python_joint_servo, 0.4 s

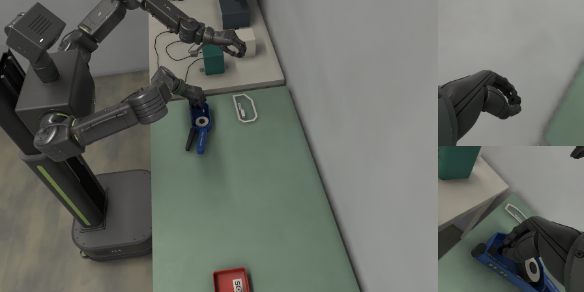R joints 107 -1 -117 98 -121 70 -70, 507 93 42, 9 -2 -100, 100 1 9, 5, tips 12 29 104, 20 45 106, 5 49 106, -8 36 47, -17 33 44. L joints 121 37 -122 96 27 -29 84, 686 114 251, 63 -10 -77, -69 38 -62, 17, tips 13 -24 104, 20 -54 105, 5 -53 105, -9 -36 47, -18 -35 43. Torso joints 607. Base. Camera 538 -912 1080, 2 60 -80, 99 -12 -6
right.servo_j([1.864, -0.019, -2.047, 1.706, -2.109, 1.226, -1.227])
right.gripper.move(0.005)
right.move_thumb(0.012, 0.029, 0.104)
right.move_index(0.020, 0.045, 0.106)
right.move_middle(0.005, 0.049, 0.106)
right.move_ring(-0.008, 0.036, 0.047)
right.move_little(-0.017, 0.033, 0.044)
left.servo_j([2.114, 0.647, -2.137, 1.672, 0.477, -0.515, 1.458])
left.gripper.move(0.017)
left.move_thumb(0.013, -0.024, 0.104)
left.move_index(0.020, -0.054, 0.105)
left.move_middle(0.005, -0.053, 0.105)
left.move_ring(-0.009, -0.036, 0.047)
left.move_little(-0.018, -0.035, 0.043)
torso.move(0.607)
base.move(0.000, 0.000, 0.000)

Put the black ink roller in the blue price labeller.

right.servo_j([1.847, -0.025, -2.060, 1.702, -2.127, 1.221, -1.214])
right.gripper.move(0.000)
right.move_thumb(0.013, 0.037, 0.102)
right.move_index(0.019, 0.042, 0.104)
right.move_middle(0.004, 0.041, 0.102)
right.move_ring(-0.008, 0.036, 0.048)
left.gripper.move(0.002)
left.move_thumb(0.014, -0.038, 0.100)
left.move_index(0.019, -0.047, 0.103)
left.move_middle(0.005, -0.046, 0.102)
